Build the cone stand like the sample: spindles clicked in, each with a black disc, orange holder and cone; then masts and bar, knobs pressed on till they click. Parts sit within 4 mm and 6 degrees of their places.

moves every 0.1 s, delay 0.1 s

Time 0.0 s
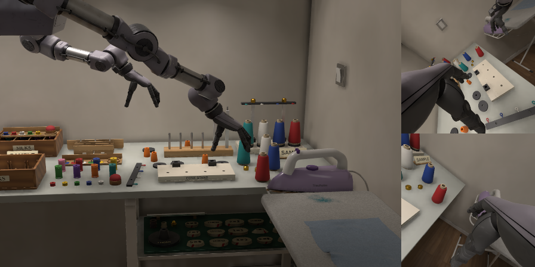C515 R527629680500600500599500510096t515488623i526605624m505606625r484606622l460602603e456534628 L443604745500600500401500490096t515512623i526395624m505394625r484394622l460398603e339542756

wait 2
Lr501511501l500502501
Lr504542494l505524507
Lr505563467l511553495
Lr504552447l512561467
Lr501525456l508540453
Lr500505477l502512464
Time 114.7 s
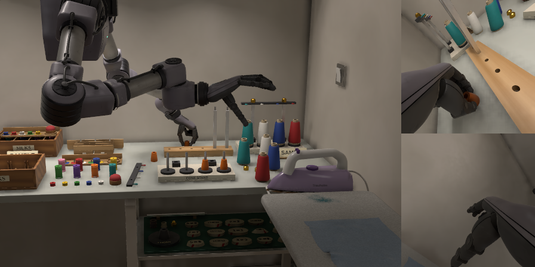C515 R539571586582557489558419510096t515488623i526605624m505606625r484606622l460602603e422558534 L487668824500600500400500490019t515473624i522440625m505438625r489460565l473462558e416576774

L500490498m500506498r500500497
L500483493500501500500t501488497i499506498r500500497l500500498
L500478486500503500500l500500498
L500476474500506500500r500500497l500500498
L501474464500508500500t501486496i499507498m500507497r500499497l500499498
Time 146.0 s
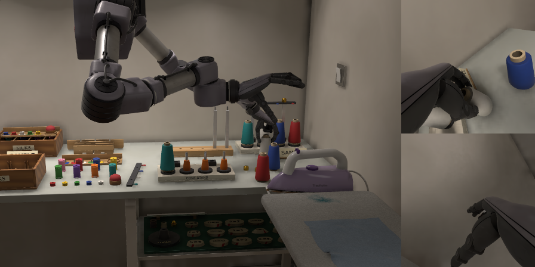C515 R560571595582557489558419510096t515488623i526605624m505606625r484606622l460602603e443558544 L573652786500600500401500490037t515481624i523429625m505428625r489460564l473462558e480577751

L484485488500504500500t501482496i499510498m500510497r500500497l500500498
L476482482500507500500r500500497l500500498
L470481477500508500500t502483497r500500497l500500498
L466480474500509500500r500500497l500500498
L463480472499510501500
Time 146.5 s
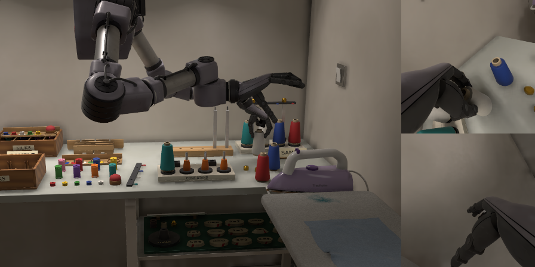C515 R560571595582557490558419510096t515488623i526605624m505606625r484606622l460602603e444558544 L563644779500600500400501499036t514480624i523429625m505429625r489460560l473462555e464587751

L466482474499509501500r500499498l500499498
L472485478499508500500
L478488483499506500500
L484492489500504501500t502482496i499508498m500508498r500499498l500499498
L493496494500503501500
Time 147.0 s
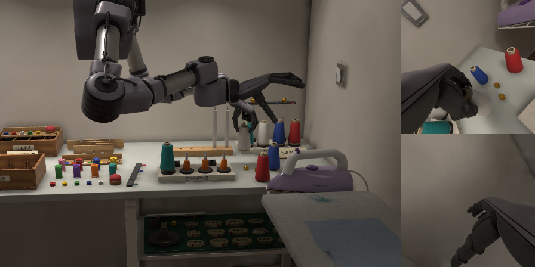C515 R560571595582557489558419510096t515488623i526605624m505606625r484606622l460602603e443558544 L546635766500600500401500514036t515481624i523430625m505429625r488459558l473461552e444593750

hold
Lm500509497r500498499l500499499
hold
B499499500
B492496500
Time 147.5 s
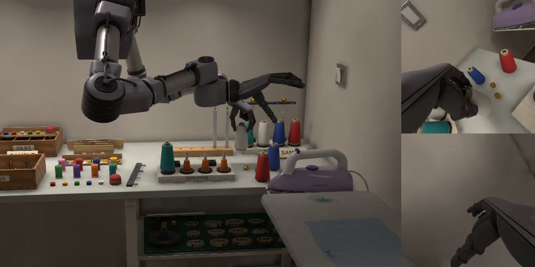C515 R560571595582557489558419510096t515488623i526605624m505606625r484606622l460602603e443558544 L545634765500600500401500516036t515480624i523429625m505429625r488457555l472460550e444593750

B479490500
L497501499 B465483500
B455478501
B452476501
B455477501
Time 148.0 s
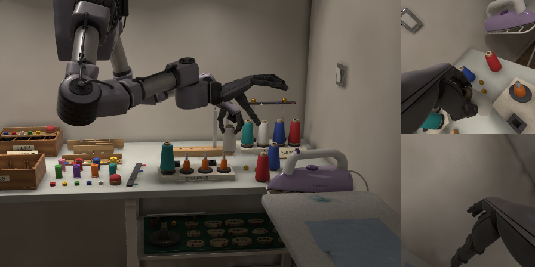C515 R542571585582557490558419510096t515488623i526605624m505606625r484606622l460602603e426558533 L527634754500600500401499516036t515480624i523429625m505429625r488457555l472460550e426593739

B463482500
B476488500
B490495500
hold
hold
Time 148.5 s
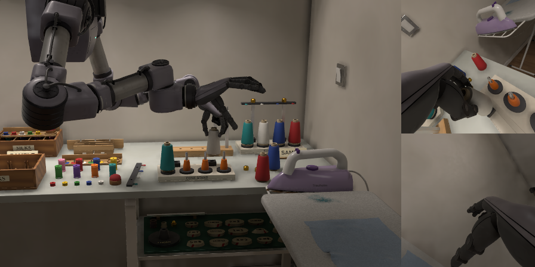C515 R532571578582557490557419510096t515488623i526605624m505606625r484606622l460602603e415558526 L516634747500600500401500516036t515480624i523429625m505429625r488457555l472460550e415593732

hold
hold
hold
L498489499
L495478496500501500500
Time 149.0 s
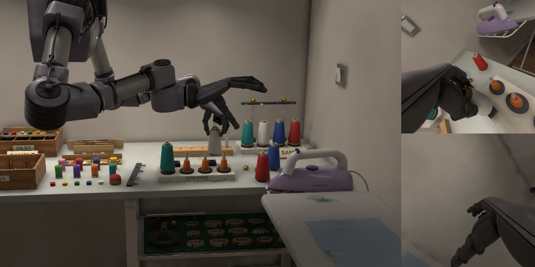C515 R532571578582557490557419510096t515488623i526605624m505606625r484606622l460602603e416558526 L516634747500600500401500516036t515480624i523429625m505429625r488457555l472460550e415593732

L487471490500504500500
L478471483500506500500
L469475475500508500500
L464484471500510501500
L462490470499511501500
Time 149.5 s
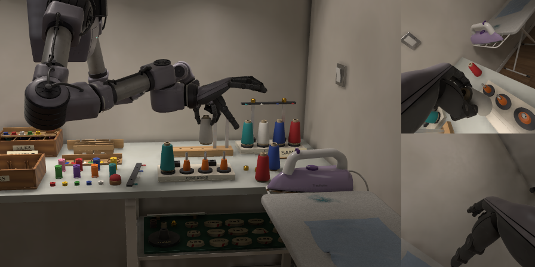C515 R532571578582557490558419510096t515488623i526605624m505606625r484606622l460602603e416558526 L503619737500600501404500527036t515480624i523429625m505429625r488457555l472460550e404595732

L463494471499510500500
L468499475499509500500
L476503480499507501500
L487506489500504501500
L494508495
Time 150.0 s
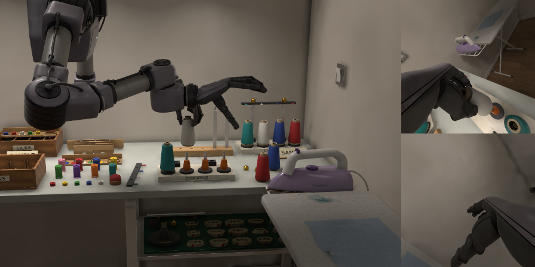C515 R532571578582557490558419510096t515488623i526605624m505606625r484606622l460602603e416558526 L489619726500600500408500540036t515480624i523429625m505429625r488457555l472460550e393595726

hold
L500502500
hold
hold
hold
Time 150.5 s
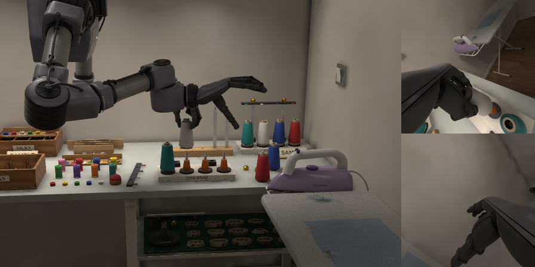C515 R532571578582557490557419510096t515488623i526605624m505606625r484606622l460602603e416558526 L488621725500600501409499541036t515480624i523429625m505429625r488457555l472460550e391596724

L500505500
L500510499
L500512499
L500513500
L500516500
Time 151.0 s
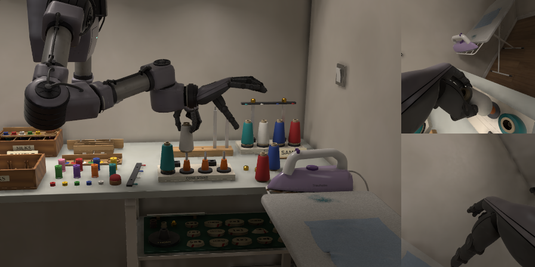C515 R532571578582557490557419510096t515488623i526605624m505606625r484606622l460602603e416558526 L488625725500600501409499541036t515480624i523429625m505429625r488457555l472460550e390596723

L500520500
L500525500
L500529500
L500527500
L500522500
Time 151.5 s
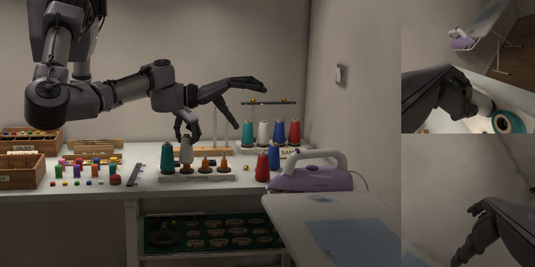C515 R532571578582557490557419510096t515488623i526605624m505606625r484606622l460602603e416558526 L488638725499600500409499541036t515480624i523429625m505429625r488457555l472460550e389596720

L500515500
L500509500
L500504500
hold
hold
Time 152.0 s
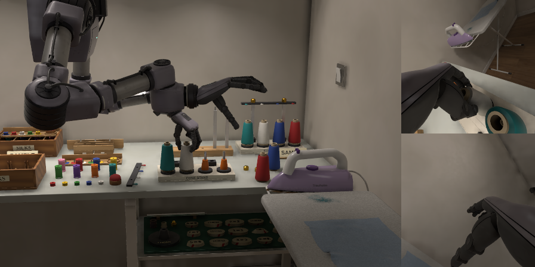C515 R532571578582557490557419510096t515488623i526605624m505606625r484606622l460602603e416558526 L488644725500600501409499541036t515480624i523429625m505429625r488457555l472460550e389596719

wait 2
Lt501491499i500504500m500505499
L500499500t500501500i500501500m500501500
Li500499500m500499500
L500497500
L500490500t500499500i500499500m500499500
L502482501t500501500i500499500m500499500
L508474503t500504500i500495500m500495500
L516471505t500507500i501491500m500491500r500502505l500501504
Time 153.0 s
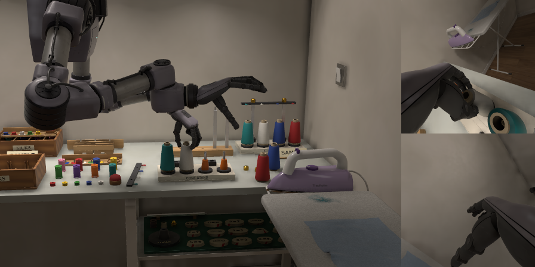C515 R532571578582557490557419510096t515488623i526605624m505606625r484606622l460602603e416558526 L488638725500600501409499540040t515483624i523428625m505427625r488457555l472460550e390596720

L530483510t500509500i501488500m500488500r500503506
L543496515t500510500i501488500m500488500r500502507l500501504
L544503515t500506500r500501506l500501505
L539505513m500496500
L527508510500501499500r500500503l500501504
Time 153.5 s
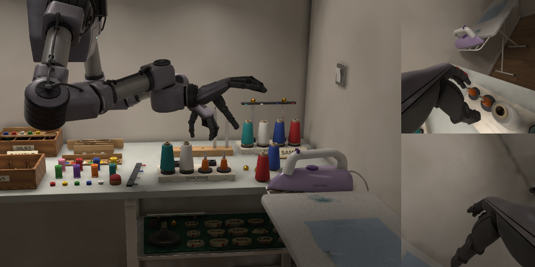C515 R532571578582556490557419510096t515488623i526605624m505606625r484606622l460602603e416559526 L505632731499600500409499541066t515494625i524413625m505413625r489459563l473461555e407596725

L519508507
L509505503r500500501
L503502500
L500501500500499500500
hold
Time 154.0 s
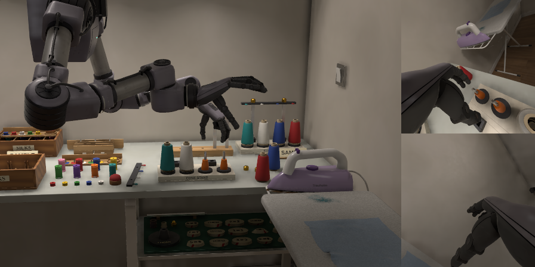C515 R532571578582557490557419510096t515488623i526605624m505606625r484606622l460602603e416558526 L514635734500600500409500541068t515495624i524412625m505412625r489460566l473462559e415595726

hold
B501500500
B509502500
B522505500
B537507500
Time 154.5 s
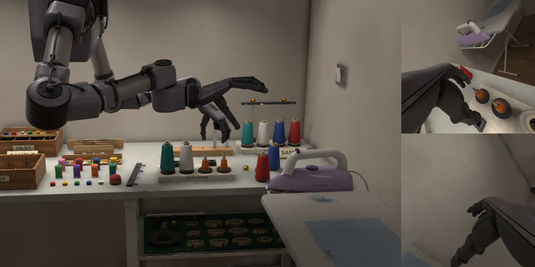C515 R535571579582557490558419510096t515488623i526605624m505606625r484606622l460602603e420558527 L517636735500600500409500541068t515495624i524412625m505412625r489460566l473462559e419595727

B549509500
B555510500
B555511501
B550510501
L499500500 B540508500
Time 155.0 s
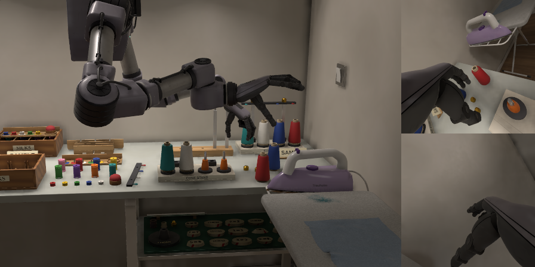C515 R561571587582556490557419510096t515488623i526605624m505606625r484606622l460602603e441558534 L542635743500600500409500541068t515495624i524412625m505412625r489460566l473462559e441595733

B527505500
hold
hold
hold
hold
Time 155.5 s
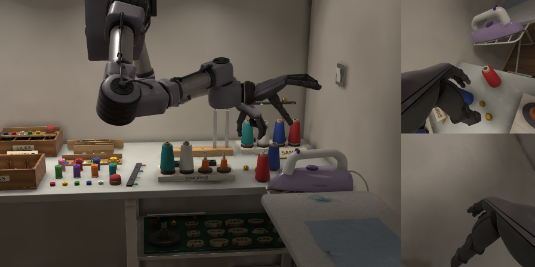C515 R569571589582557490558419510096t515488623i526605624m505606625r484606622l460602603e453558537 L551636745500600500409500541068t515495624i524412625m505412625r489460566l473462559e452595737

hold
hold
hold
hold
L509500503
L519501506
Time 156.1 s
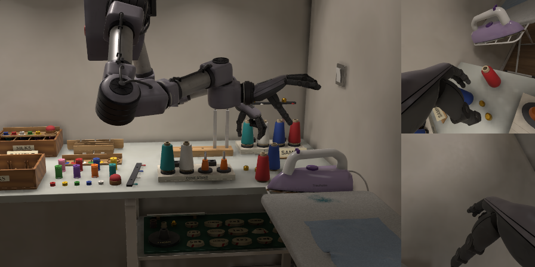C515 R569571590582557490557419510096t515488623i526605624m505606625r484606622l460602603e453558537 L551636745500600500409500541068t515495624i524412625m505412625r489460566l473462559e454595737

L529501510
L535502511
L539503512
L539504512
L531507510
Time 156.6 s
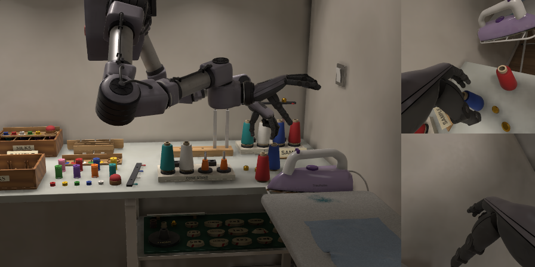C515 R569571590582557490557419510096t515488623i526605624m505606625r484606622l460602603e453559537 L567637750500600500409500541068t515495624i524412625m505412625r489460566l473462559e469590739

L523509507
L512510504
L504509502
L500506500
hold
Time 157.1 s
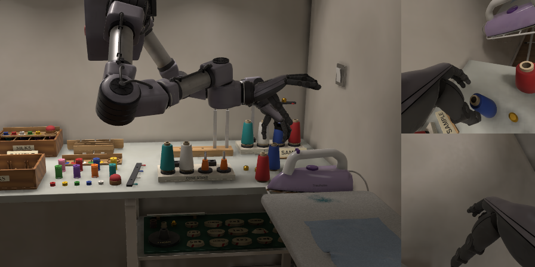C515 R570571590582557490557419510096t515488623i526605624m505606625r484606622l460602603e453558537 L577641754500600500409500541068t515495624i524412625m505412625r489460566l473462559e481584739

hold
hold
hold
L500505500t500497500i500503500m500504500
L501510500500501500500t500496500i500505500m500505500
L501515500t500496500m500505500
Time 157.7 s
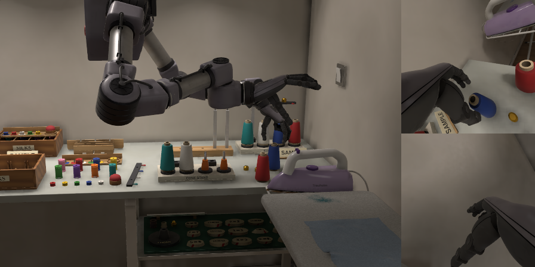C515 R569571590582557490557419510096t515488623i526605624m505606625r484606622l460602603e453558537 L577643753500600500409500541065t515493624i524413625m505413625r489460566l473462559e481584739

L500518500t500496500i500505500m500505500
L500518500t500496500i500505500m500505500
L500516500t500496500i500505500m500505500
L500511500500500499500t500496500i500505500m500505500
L500506500t500496500i500505500m500505500
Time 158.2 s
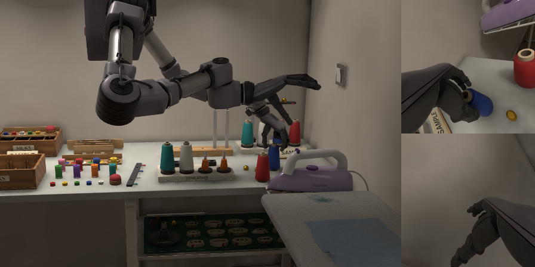C515 R570571590582557490557419510096t515488623i526605624m505606625r484606622l460602603e453558537 L578651753500600500409500541053t515488624i523420625m505420626r489460566l473462559e484583738

Lt500496500i500505500m500505500
Lt500496500i500505500m500505500
Lt500496500i500505500m500505500
Lt500495500i500505500m500505500
Lt500500499i500505500m500506500
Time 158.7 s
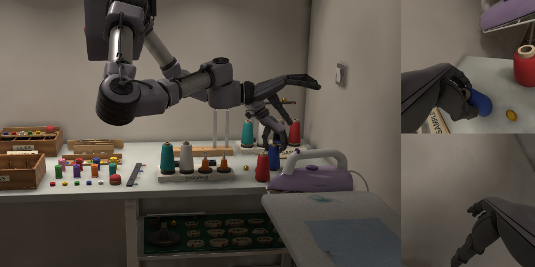C515 R569571590582557490557419510096t515488623i526605624m505606625r484606622l460602603e453558537 L578653753501600500409501541040t515483625i523428625m505428626r489460566l473462559e484583738

Li500503500m500500499
L499496500t501492499m500503498r500500499
L499490500t501483498i500504499m500505498r500500497l500500498
L498481500t502479497i500507498m500508498
L496475499500501500500t501482497i499508498r500500497l500500497
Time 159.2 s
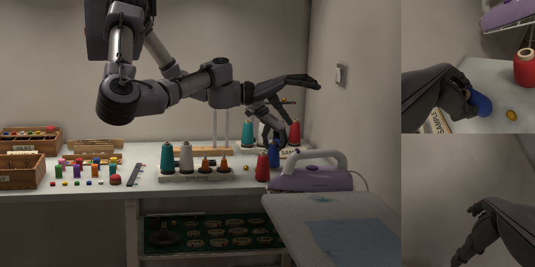C515 R570571590582557490557419510096t515488623i526605624m505606625r484606622l460602603e453558537 L577648753501600500409501541036t515481624i523430626m505429625r489460564l473462558e482584739

L489466496500502500500t501482497i499510498m500511497r500500497
L482461493500504501500l500500498
L473462490500506501500r500500497l500500498
L466465487499508500500
L458471484499509500500t501481496r500499497l500499498
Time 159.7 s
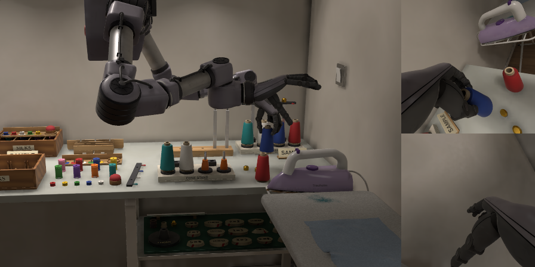C515 R570571590582557490557419510096t515488623i526605624m505606625r484606622l460602603e453558537 L568631750501600500412500548036t515481625i522431626m505430626r489460560l473462555e473588740

L455479483499510501500
L454485482499510501500
L452488482499510501500t502481496r500499498l500499498
L451491482499510501500
L451493482500511501500
